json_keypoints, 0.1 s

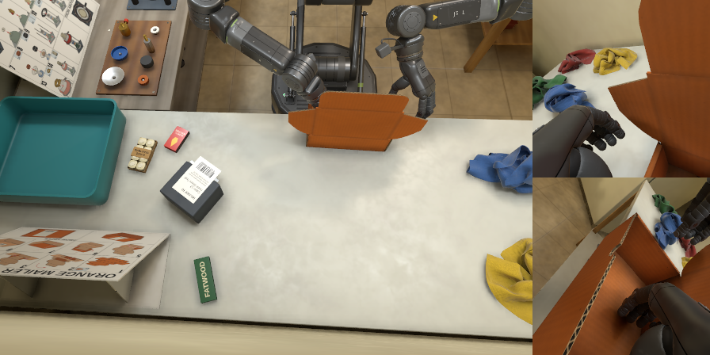R 561 -36 778, 25 -1 -97, 10 99 2, 65, tips 15 7 124, 21 87 125, 4 87 125, -12 88 122, -27 87 110. L 567 134 886, 23 -16 -96, -68 -73 -5, 64, tips 15 -8 124, 21 -87 125, 4 -86 125, -12 -87 122, -28 -86 110. Base. Camera 1103 -159 1709, -37 -6 -93, -6 100 -4
{"right": {"points": [531.1, -35.0, 894.4, 556.6, -78.0, 777.3, 565.0, 6.5, 778.9], "thumb": [14.7, 7.0, 124.2], "index": [21.0, 86.9, 125.0], "middle": [3.8, 87.0, 125.4], "ring": [-12.3, 87.5, 121.7], "little": [-27.0, 86.6, 109.9]}, "left": {"points": [538.9, 152.7, 1000.9, 538.5, 103.4, 883.7, 595.3, 164.5, 887.7], "thumb": [15.0, -8.3, 124.2], "index": [20.9, -87.5, 125.2], "middle": [4.2, -86.0, 125.3], "ring": [-12.1, -86.8, 121.7], "little": [-27.5, -86.5, 109.8]}, "base": [0.0, 0.0, 0.000]}

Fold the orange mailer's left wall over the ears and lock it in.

{"right": {"points": [530.8, -33.3, 893.4, 556.4, -76.0, 776.3, 564.7, 7.7, 777.9], "thumb": [15.1, 7.9, 124.4], "index": [21.1, 86.8, 125.0], "middle": [3.8, 87.2, 125.4], "ring": [-12.3, 87.7, 121.7], "little": [-27.8, 89.7, 108.8]}, "left": {"points": [549.9, 218.5, 1006.2, 531.9, 163.9, 892.6, 611.8, 193.5, 897.8], "thumb": [15.4, -6.6, 124.3], "index": [20.9, -87.2, 125.2], "middle": [4.3, -87.4, 125.3], "ring": [-12.1, -88.1, 121.6], "little": [-27.0, -89.4, 109.0]}}
